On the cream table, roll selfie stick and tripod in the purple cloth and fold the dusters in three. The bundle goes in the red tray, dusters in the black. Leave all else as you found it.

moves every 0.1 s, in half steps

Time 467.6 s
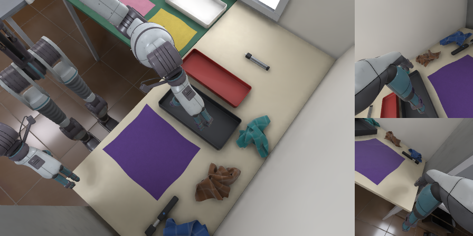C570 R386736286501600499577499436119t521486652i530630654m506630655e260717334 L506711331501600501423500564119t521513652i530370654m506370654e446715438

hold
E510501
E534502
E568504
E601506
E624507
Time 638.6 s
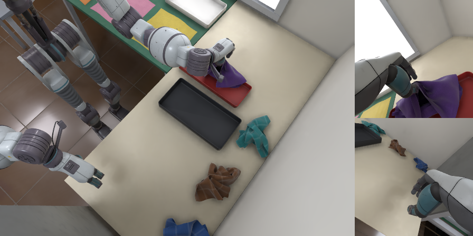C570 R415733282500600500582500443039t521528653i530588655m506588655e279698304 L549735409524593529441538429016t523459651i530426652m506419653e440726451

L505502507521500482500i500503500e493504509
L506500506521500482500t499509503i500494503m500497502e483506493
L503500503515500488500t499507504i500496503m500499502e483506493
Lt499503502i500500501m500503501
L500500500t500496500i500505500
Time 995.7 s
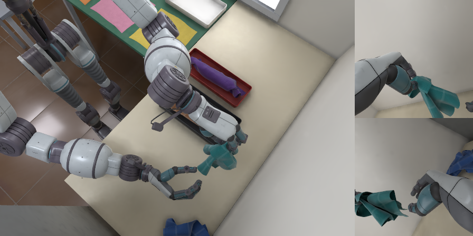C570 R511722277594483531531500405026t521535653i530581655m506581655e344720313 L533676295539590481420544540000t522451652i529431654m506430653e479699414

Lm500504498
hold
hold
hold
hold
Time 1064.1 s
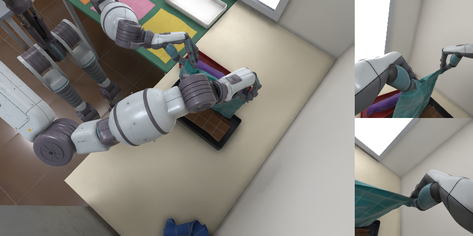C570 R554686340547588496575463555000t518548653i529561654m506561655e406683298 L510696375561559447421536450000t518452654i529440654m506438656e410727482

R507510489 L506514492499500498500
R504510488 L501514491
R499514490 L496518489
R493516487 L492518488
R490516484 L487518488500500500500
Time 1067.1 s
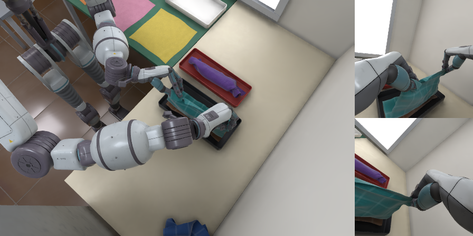C570 R540709322547588498572462558000t518548653i529561654m506561655e386691291 L496720356565557450425536445000t518452654i529440654m506438656e406729474

hold
hold
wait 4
R503502501 L501504504
R506506504498500501500 L505508507499500503500
R510512511499500503500 L507512513499498503500
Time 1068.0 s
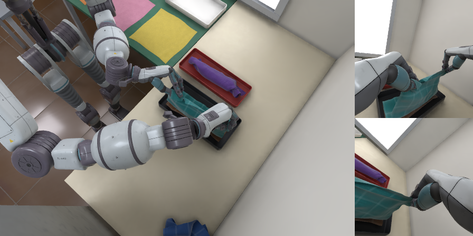C570 R540710322547588498573462558000t518548653i529561654m506561655e387691291 L497721357565557449425536444000t518452654i529440654m506438656e406729475

R514512514499498503500 L510514516499498503500
R514514514497498503500 L510518518499498503500
R514516514 L510520518497500503500
R512518517 L510520516497500503500
R512518517498498501500 L510518518499498503500
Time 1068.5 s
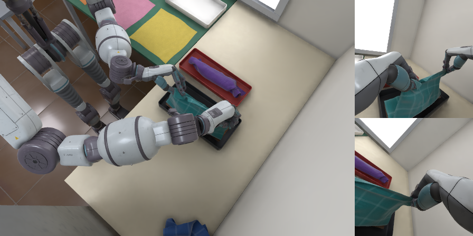C570 R543714326545589497573465559000t518548653i529561654m506562655e390691294 L500725361564557449425533443000t518452654i529440654m506438656e406728478

R512516515497498503500 L510518518499498503500e505496513
R514516514497498503500 L510518518499498504500e506494517
R514518516 L510520518
R514516516498498501500 L510518516499500503500
R512520515497498503500 L510522518497500503500
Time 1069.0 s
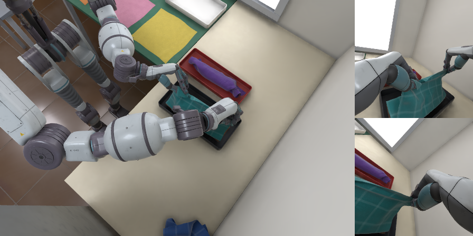C570 R546718330544590496572467561000t518548653i529561654m506562655e394691297 L503729365564558449425531441000t518452654i529440654m506438656e407727482

R512518515 L510518518497498503500
R514514516496498501500 L510516518499498504500
R512518515499498503500 L510520518499498504500
R514516514499498503500 L512520517
R514516514 L510518518497498503500
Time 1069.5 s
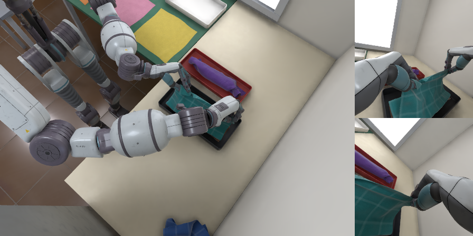C570 R549722334542591496572470562000t518548653i529561654m506562655e398691300 L505733368563559449425527439000t518452654i529440654m506438656e406726484

R514518516496498501500 L510518518
R512518517 L510520518e505496515
R512516515497498503500 L510520518499500503500e510494516
R512518515 L510520518498500505500
R516512516 L512516517497498503500
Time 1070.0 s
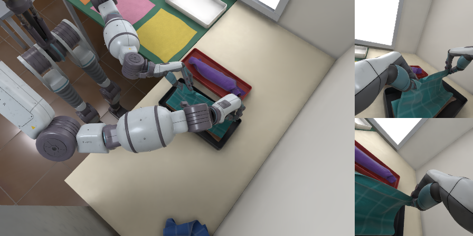C570 R552727338540591494572473564000t518548653i529561654m506562655e402691304 L509738373562559448425524438000t518452654i529439654m506438656e407725488

R514518514497500503500 L510518518499498503500
R512520515497498503500 L508520516499498504500
R513514512 L510516516
R508516510498498501500 L507516513
R503516503 L503514508
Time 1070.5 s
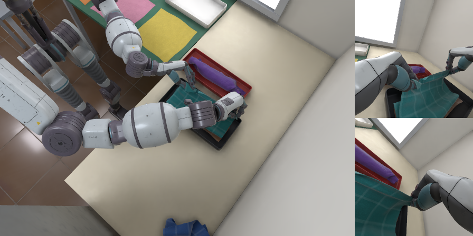C570 R555732342538592493572475565000t518548653i529561654m506562655e406691307 L511742376562560449426522437000t518452654i529439654m506438656e407724490

R495514493502500499500 L496510499
R491512486 L492508494502500499500
R487514481504498499500 L488508491504500499500
R487512481 L488506489506498498500
R485516482504500499500 L488506491e499504492
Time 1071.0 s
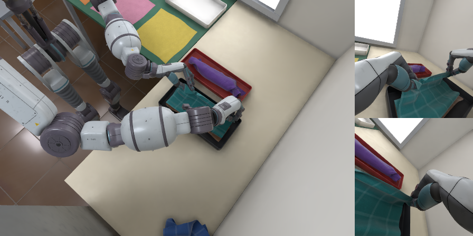C570 R553736339539592495571474565000t518548653i529561654m506562655e403692307 L510744375562560450426524437000t518452654i529439654m506438656e406725488

R488514483504500499500 L490506491504500499500e502502493
R488514483504500499500 L491506493506500498500
R490510482 L490504491
R485514482504500499500 L488506491504500501500
R485516482 L488508491504502501500
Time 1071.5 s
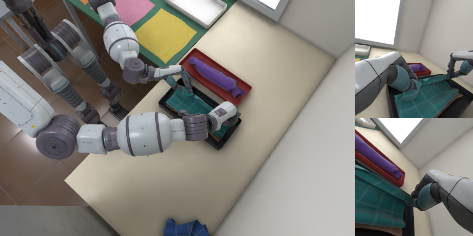C570 R550739336539592498571471564000t518548653i529561654m506562655e399694305 L508745373563561452427527437000t518452654i529439654m506438656e405726486

R487514481502498499500 L490506491
R486514484 L490506491504502499500
R485514482503498501500 L488506491
R485514482e486500486 L488506491
R486512479 L488506491503502501500
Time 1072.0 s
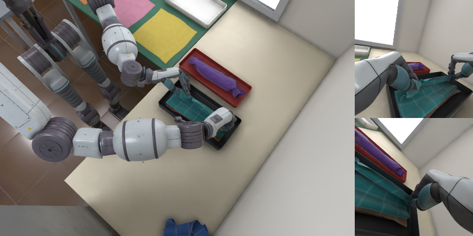C570 R546743332539592500570470564000t518548653i529561654m506562655e396695303 L506747371564562453427529438000t518452654i529439654m506438656e404726484

R486514479 L490506491
R487512481502500499500 L490504491504502501500
R485514482503500501500 L491504493
R485514482 L491506493
R487514481 L490506491502502499500
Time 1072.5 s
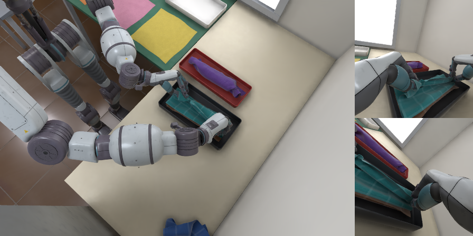C570 R543747328539592502570469564000t518548653i529561654m506562655e392696301 L504748369563563454426530440000t518452654i529439654m506438656e403727482

R490512484 L491504493
R492508488502500499500 L492504494
L495502498503500501500e504500501
hold
hold
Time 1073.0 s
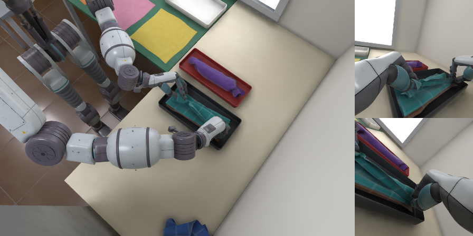C570 R540749325539592502570469564000t518548653i529561654m506562655e390697301 L502749367563563455426531440000t518452654i529439654m506438656e404727481

hold
hold
R502496499 L499500503502502499500
R505492502 L501498504503504497500
R509488507499500498500 L505496507507508495500
R513486512501500496500 L507494508509510495500
